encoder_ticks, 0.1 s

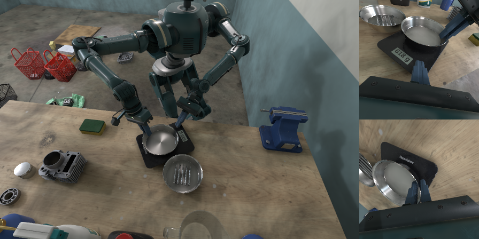R joints 60 103 -65 109 -80 64 -103, 378 -491 50, 33 13 -93, -88 -30 -36, 9. L joints 91 -20 -111 68 -119 17 -137, 414 -350 33, 22 -82 -53, -96 -26 1, 0. Torso joints 346. Camera 777 -659 664, -47 41 -78, 62 78 4
2731,3215,1311,3283,1138,2775,873,9,3081,1815,788,2823,697,2239,493,0,346

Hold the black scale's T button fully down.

2731,3212,1314,3280,1139,2781,873,28,3085,1807,774,2815,723,2238,481,0,345
